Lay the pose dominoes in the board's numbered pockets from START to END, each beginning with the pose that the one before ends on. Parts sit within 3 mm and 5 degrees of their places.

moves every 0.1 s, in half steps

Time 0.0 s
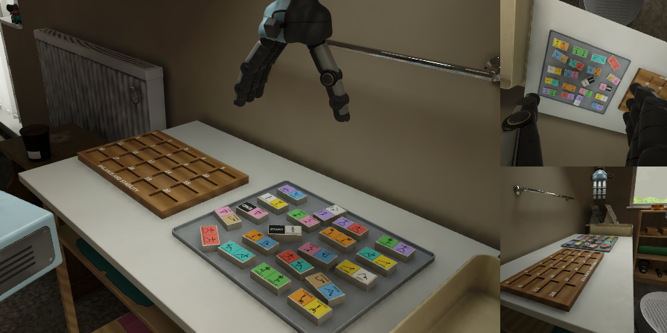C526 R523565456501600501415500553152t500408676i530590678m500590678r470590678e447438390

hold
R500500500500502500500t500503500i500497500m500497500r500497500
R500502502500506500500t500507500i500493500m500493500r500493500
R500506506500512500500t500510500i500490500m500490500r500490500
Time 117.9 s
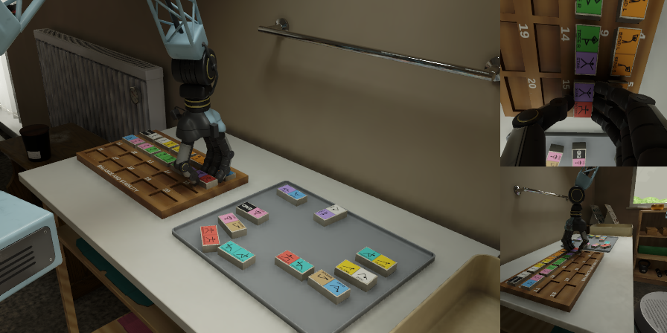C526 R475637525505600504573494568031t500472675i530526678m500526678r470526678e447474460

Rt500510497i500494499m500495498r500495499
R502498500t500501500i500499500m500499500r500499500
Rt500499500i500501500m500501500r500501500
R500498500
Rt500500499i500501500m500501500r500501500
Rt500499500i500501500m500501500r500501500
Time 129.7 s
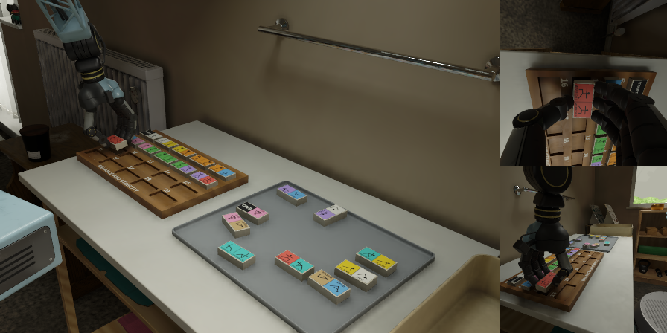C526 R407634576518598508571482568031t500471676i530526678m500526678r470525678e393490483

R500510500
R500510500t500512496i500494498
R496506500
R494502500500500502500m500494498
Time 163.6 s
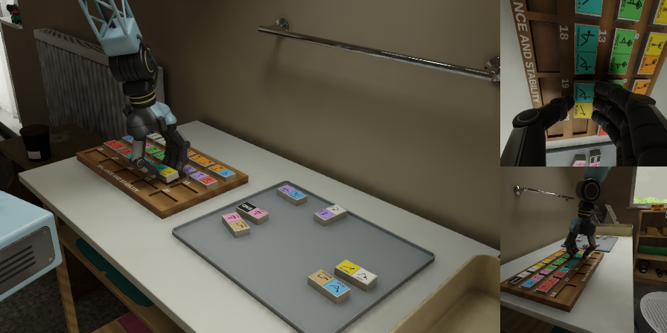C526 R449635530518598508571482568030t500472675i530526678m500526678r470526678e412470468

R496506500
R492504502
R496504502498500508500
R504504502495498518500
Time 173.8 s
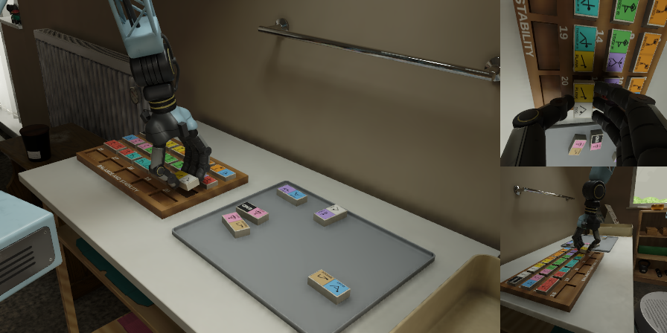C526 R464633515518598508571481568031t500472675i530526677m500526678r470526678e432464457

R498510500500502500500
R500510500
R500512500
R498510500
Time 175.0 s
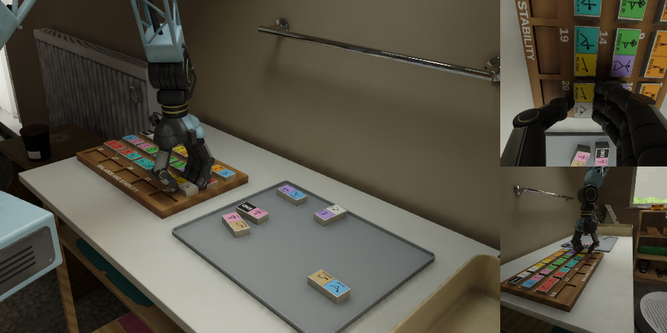C526 R464637515505600504574494567031t500472675i530526678m500526678r470527678e447469455

Rt500514496i500492498m500492498r500492498
Rt500506498i500497499m500496499r500497499
Rt500499500i500501500m500501500r500501500
R500498500
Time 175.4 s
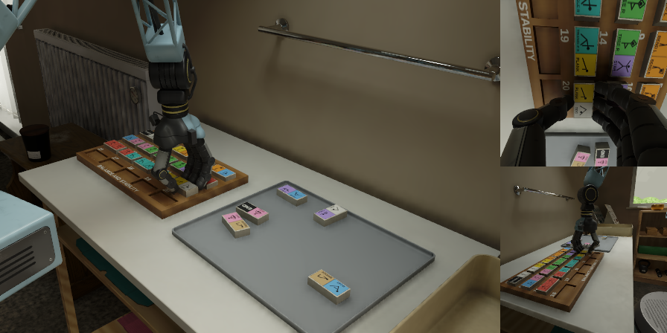C526 R464637515505600504574494567033t500471675i530527678m500527678r470528678e448469455

Rt500499500
Ri500501500m500501500r500501500
R500500500t500498500i500502500m500502500r500502500
Ri500502500m500502500r500502500
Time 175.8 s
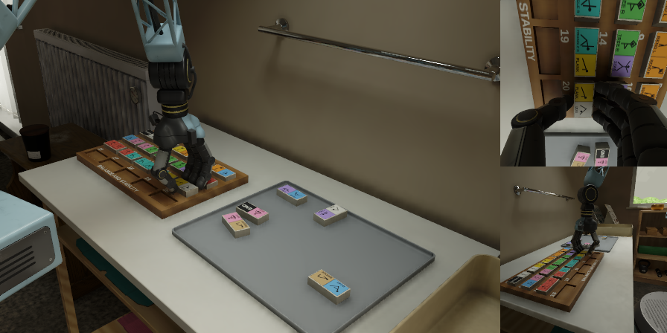C526 R464637516505600504574494567036t500470676i530529678m500529678r470529678e448469455

hold
R502492500i500501500m500501500
R502480498t500499500i500501500m500501500
R506474496500504500500t500499500
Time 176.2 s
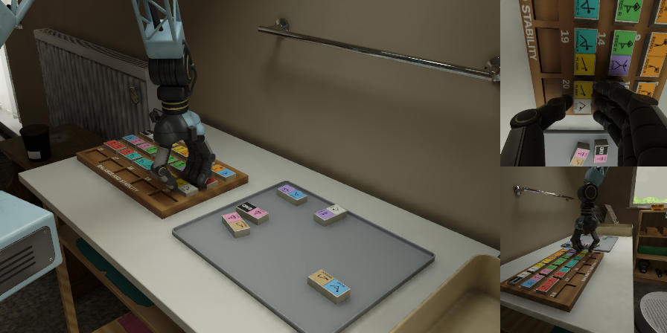C526 R464634515505600504574494567039t500468676i530530678m500530678r470530678e447468454

R512474495498508500500
R537478490498520500500
R567482481500536500500
R593486473500552500500
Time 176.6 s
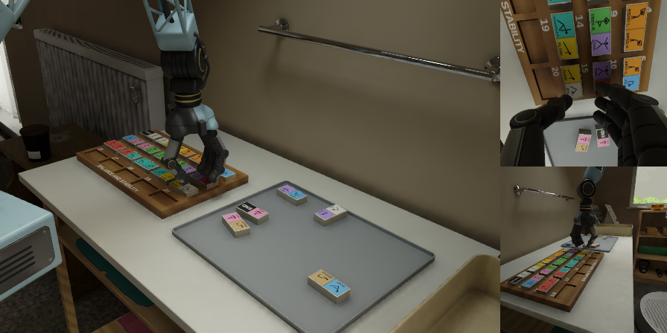C526 R472630513505600503583494555039t500468676i530530678m500530678r470530678e448465450

R610492467500560502500
R616496466500564502500
R622498466500566500500
R620500468500566498500
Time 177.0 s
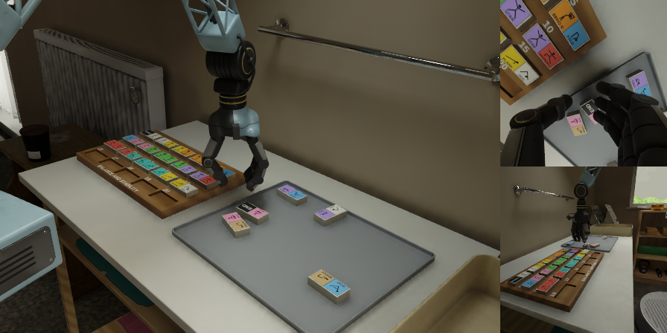C526 R500629505505600500600495505039t500468676i530530678m500530678r470530678e456467447

R618500466500566500500
R618504464500566500500
R620506466500566498500
R618512468500564498500
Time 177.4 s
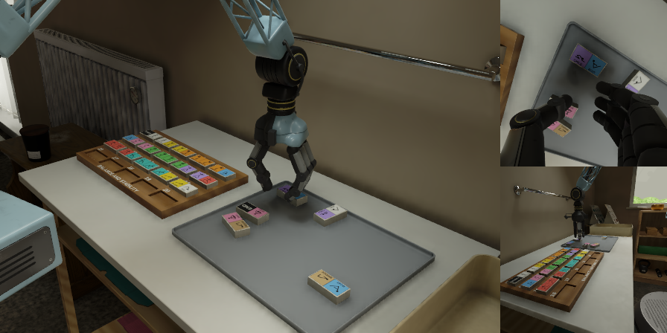C526 R525630497504600498590496456039t500468676i530530678m500530678r470530678e464473447

R618516466500564498500e550546502
R608520467500558500500
R591518472500550498500
R563516483500536498500
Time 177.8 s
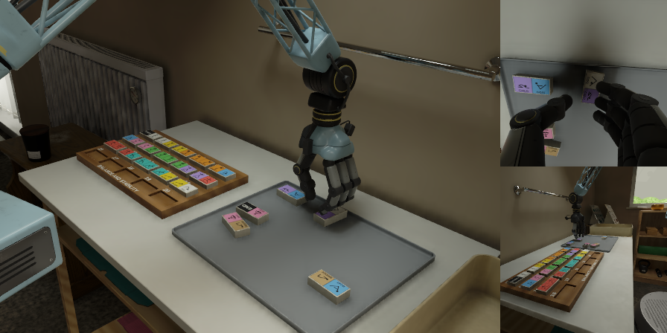C526 R547634491503600497565496424039t500468676i530530678m500530678r470530678e475483448

R539512490500522498500
R518510493500510498500
R508504498
hold
R500500500500500500500
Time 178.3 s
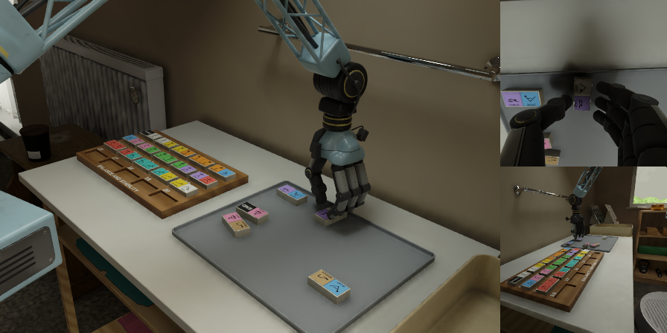C526 R551636490503600497560495420039t500468676i530530678m500530678r470530678e477487449

hold
hold
R500508500500502500500
R500518502502504500500
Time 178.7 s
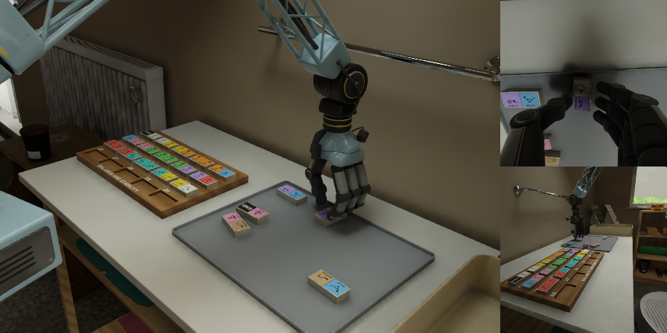C526 R551637490503600497559496419039t500468676i530530678m500530678r470530678e477487449

R500522502502504500500
R500520500
R500512500
R500508500
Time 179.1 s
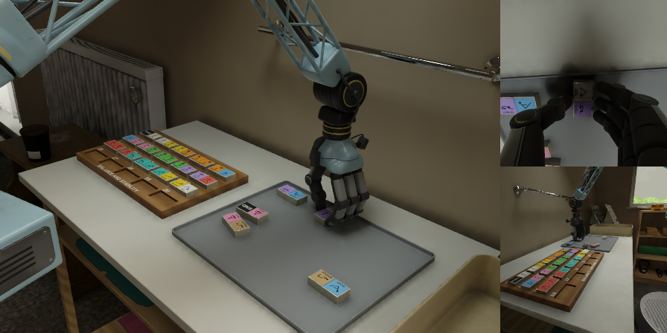C526 R551640490503600497558496418039t500468676i530530678m500530678r470530678e479490449

hold
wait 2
Rt500503500i500497500m500496500r500497500
Rt500504500i500495500m500494500r500495500
Rt500504500
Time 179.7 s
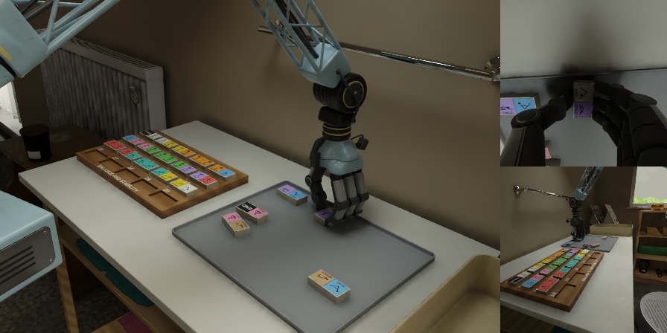C526 R551641490503600497558496418034t500470676i530527678m500527678r470527678e479490450

Ri500499500m500498500r500499500
Rt500509497i500497499m500496498r500497499
Rt500516494i500493497m500492497r500493497
R500490500t500518493i500492497m500491497r500491497
R500472500t500518494i500491497m500490497r500490497
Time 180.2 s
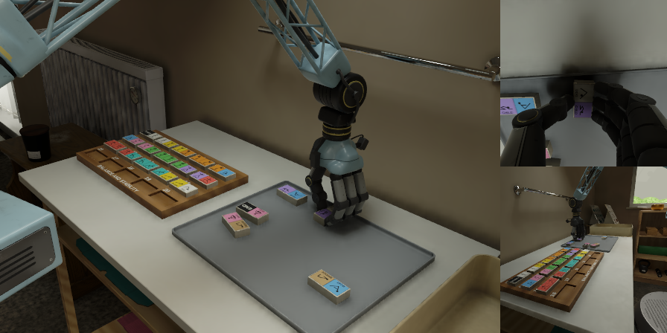C526 R551640490503600497558496418031t500472675i530526677m500526678r470526677e479489449

R496460502i500491498
R490458506500496500500
R469464517498490500500
R443470529498482500500
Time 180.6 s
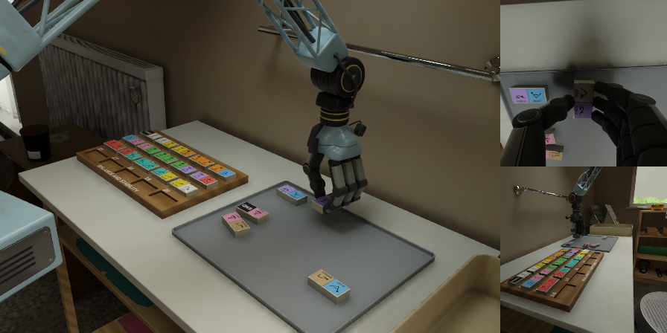C526 R548632491503600497560496420031t500472675i530526677m500526678r470526677e474484448

R414476540498474500500
R397484549496468500500
R391492553496466498500
R387498555496464498500e443476521
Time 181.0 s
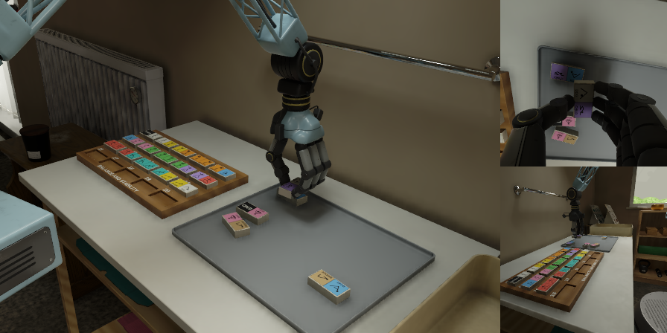C526 R528628501505600496576494436031t500472675i530526678m500526678r470526677e462476452

R385500554496464500500
R387498555496464500500
R387500555496464500500
R387500555498464500500
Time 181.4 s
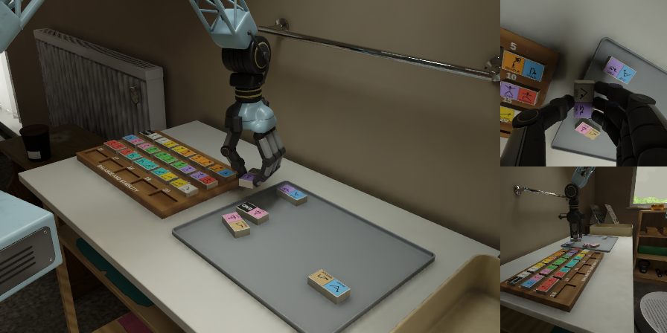C526 R503628513507600495591491459031t500472675i530526678m500526678r470526677e449473458

R387500555498466498500
R387498555498466498500
R387500555498464498500
R389500553498464498500e445498519
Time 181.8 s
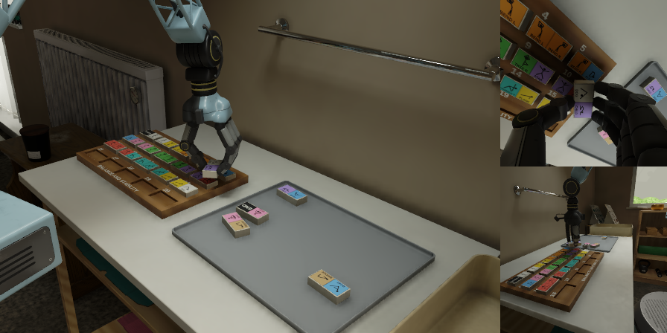C526 R479628525510599496598489484031t500472675i530526678m500526678r470526677e436471463

R387500553498464498500e445500519
R387500553498464498500e443502521
R387500555500464498500e443504521
R387500555500466498500e443506519
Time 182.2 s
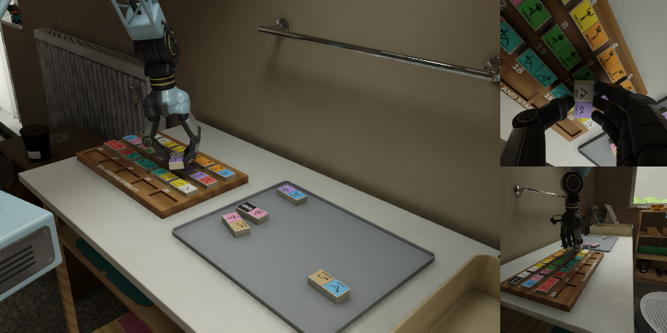C526 R454629537513599497599487511031t500472675i530526678m500526678r470526677e423472467

R387500553500466498500e443510519
R387500555500464498500e443512519
R387500555500464496500e445514519
R387502553500464496500
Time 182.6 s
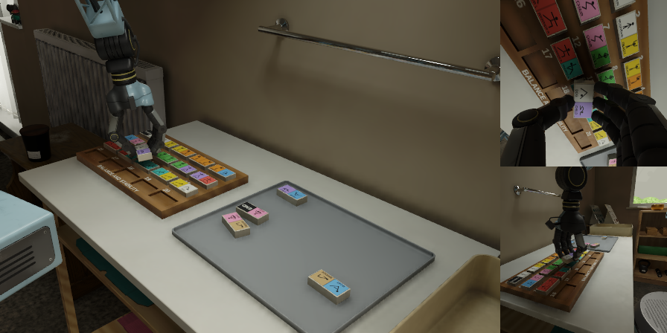C526 R430629549516599501592485537031t500472675i530526678m500526678r470526677e411474472

R389506553500464498500
R387508553500464498500
R397508549502468498500
R410510542502472498500
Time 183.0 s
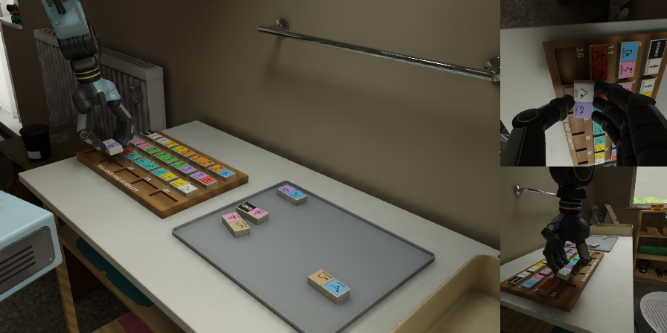C526 R406630560517598505579483559031t500472675i530526678m500526678r470526677e400479476

R436508533502480498500
R461506520502488500500
R480504509502494500500
R494500504500496500500
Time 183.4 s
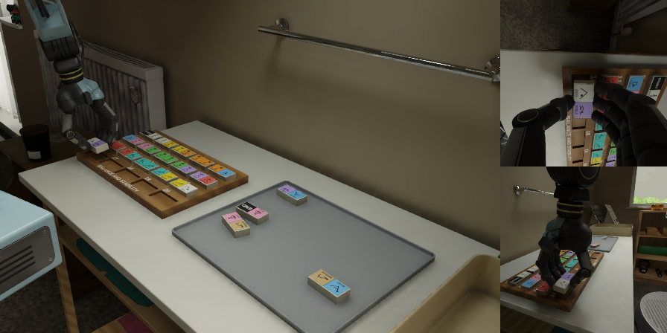C526 R396632565518598507572482567031t500472675i530526678m500526678r470526677e394483478

R498500502500498500500
R500500500
hold
hold
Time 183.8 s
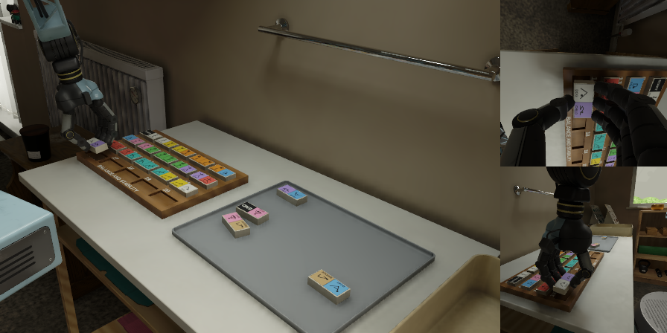C526 R396632566518598508571482568031t500472675i530526678m500526678r470526677e394483478

hold
R500502500
R500506500
R500510500
R500512498
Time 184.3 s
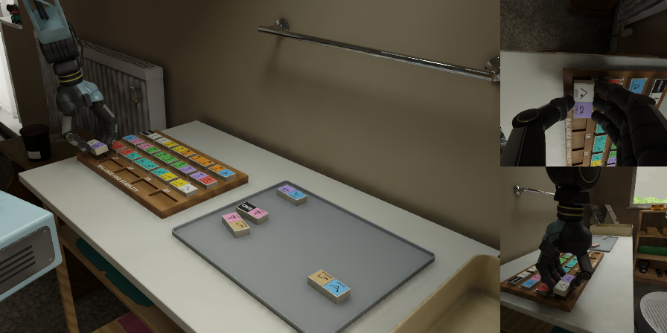C526 R396633566518598508571482568031t500472675i530526678m500526678r470526677e394484479

R500512498
R500510500
R498510500
R496506500
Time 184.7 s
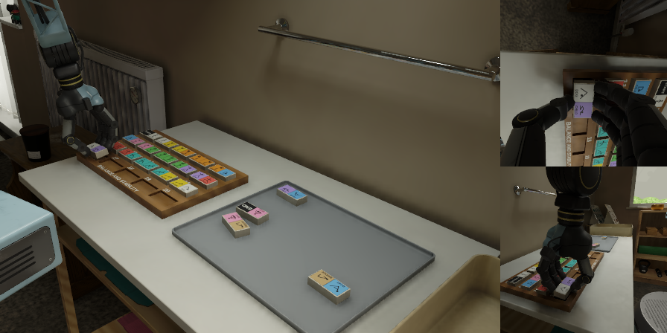C526 R396636565518598508571482568031t500472675i530526678m500526678r470526677e394485480

R492504500
R496502502498500508500
R502504502495500516500
R506506500495500520500
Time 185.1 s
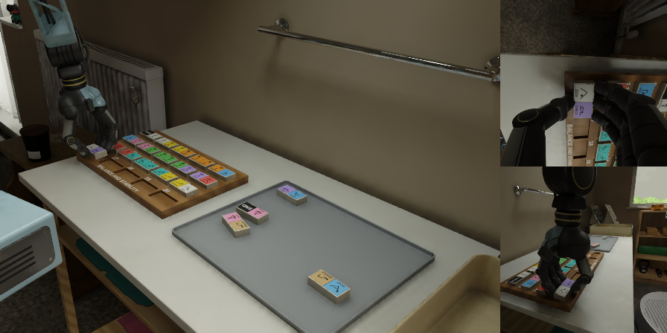C526 R395637566511599505573488568030t500473675i530526678m500526678r470526677e398486481

R506504500495500518500
R506502500497500512500
R502502500500500506500
hold
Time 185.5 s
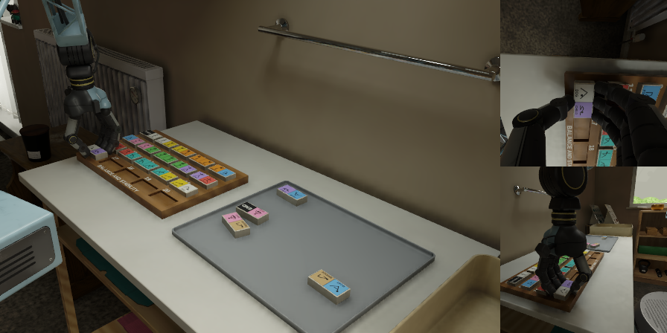C526 R396637566504600504573494568030t500473675i530526678m500526678r470526677e406487481

R500500500
Rt500514496m500491497r500492498
Rt500506498i500496499m500496499r500497499
R500498500t500499500i500501500m500501500r500501500
hold
Ri500501500m500501500r500501500
Rt500499500i500501500m500501500r500501500
Ri500502500m500502500r500502500
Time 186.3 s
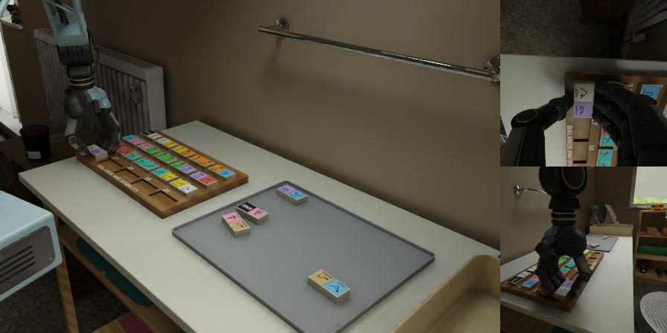C526 R396637566504600504573495568035t500470675i530528678m500528678r470528678e406487481

R500490500t500499500
R500480498t500499500m500502500r500501500
R506474496t500498500i500501500
R516474495r500501500
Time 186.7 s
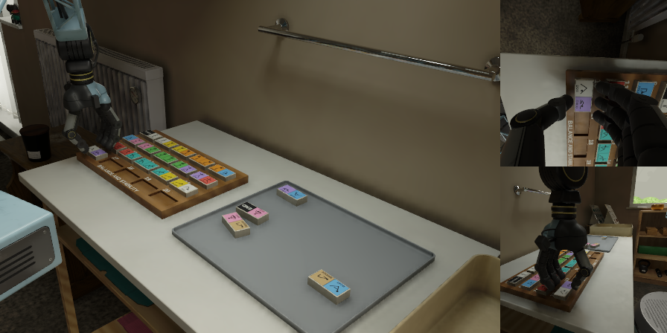C526 R396633565504600504573494568038t500469675i530530678m500530678r470530678e407485480

R541476486i500501500e531478483
R569480473t500499501e545474478
R594486463498502500500e555474475
R608490457
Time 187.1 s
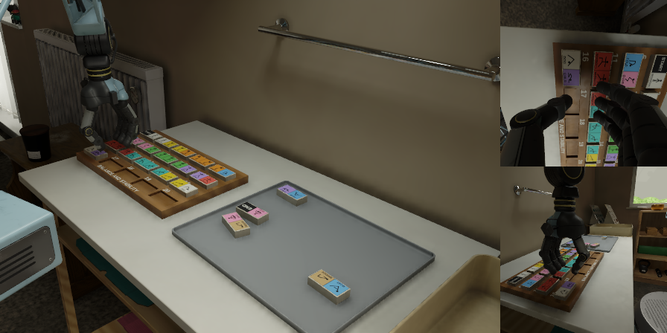C526 R412629559504600504574495567040t500468676i530530678m500530678r470530678e415480475

R614496456500502500500
R616498454500502500500
R616500454498502500500
R616500456498504500500
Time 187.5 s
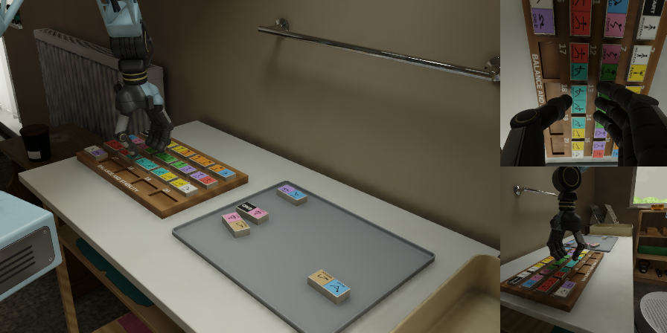C526 R437629549504600503575495566040t500467676i530531678m500530678r470530678e429476469

R618498456
R616498454500502500500e572494465
R616500454
R616500456500502500500
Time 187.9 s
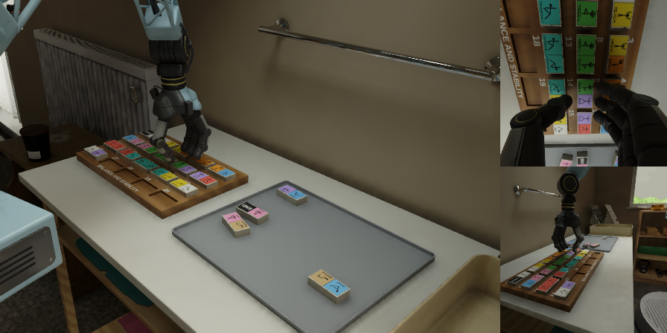C526 R463629540504600503575495565040t500467676i530531678m500530678r470530678e443474462

R616500456
R616500456500502500500
R616500454
R616500456498504500500
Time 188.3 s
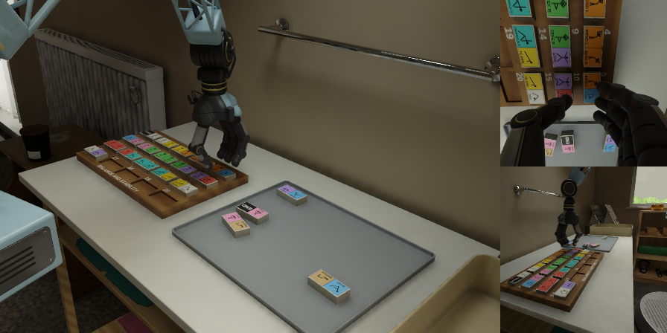C526 R488629530504600503576495564040t500467676i530531678m500530678r470530678e457475455

R616504456
R616508456500502500500e568518463
R616512456500502500500
R614516454500502500500
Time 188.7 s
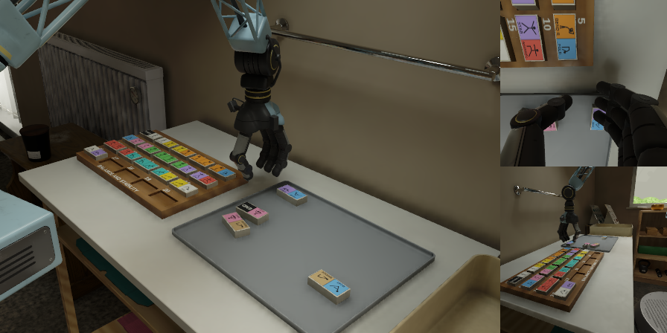C526 R513631520503600502578496563040t500467676i530531678m500530678r470530678e471479447

R600520461500502500500
R586518466
R561514477
R535512486
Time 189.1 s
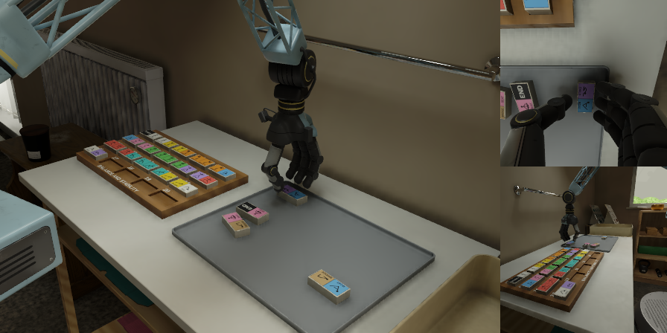C526 R529635513503600502578496562040t500467676i530531678m500531678r470531678e481485443

R516508495
hold
hold
hold
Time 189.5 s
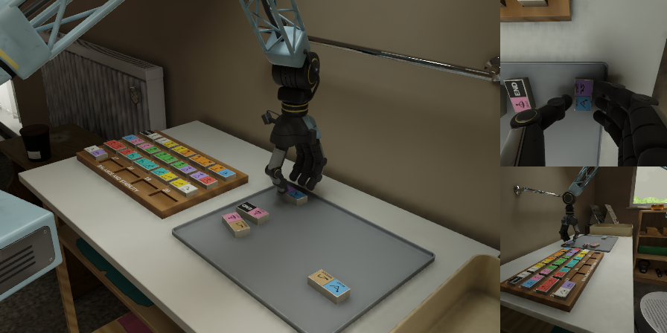C526 R531636513503600502578496562040t500467676i530531678m500531678r470531678e482486442

R500500500500502500500
hold
R500508500
R500516500
